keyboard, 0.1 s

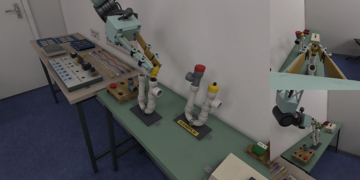R 64 256 526, 55 43 -72, -79 1 -61, 31. Camera 517, 0 58 82, 100 -1 0

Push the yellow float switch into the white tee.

> f5 x12
